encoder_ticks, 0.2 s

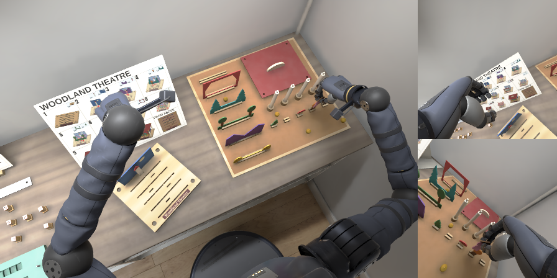R joints -22 60 45 109 66 -74 0, 427 -555 160, 9 -2 -100, 99 -9 9, 0, tips 15 39 124, 23 52 125, 7 53 125, -10 42 56, -22 41 51. L joints 98 13 -62 79 58 -103 55, 610 25 385, 0 0 -100, -100 0 0, 30, tips 15 -24 124, 21 -69 126, 4 -69 125, -12 -70 122, -27 -72 109. Torso joints 724. Base. Camera 249 27 1083, 28 -19 -94, -56 -83 0
1801,2726,2563,3283,2796,1203,2054,0,15,39,124,23,52,125,7,53,125,-10,42,56,-22,41,51,3165,2193,1345,2946,2703,876,2677,30,15,-24,124,21,-69,126,4,-69,125,-12,-70,122,-27,-72,109,724,0,0,2048

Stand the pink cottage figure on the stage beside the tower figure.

1801,2717,2522,3377,2763,1193,2137,0,17,51,119,22,45,123,5,47,122,-11,42,56,-21,41,51,3165,2193,1345,2946,2703,876,2677,29,15,-24,124,21,-69,126,4,-69,125,-12,-70,122,-27,-72,109,724,0,0,2048
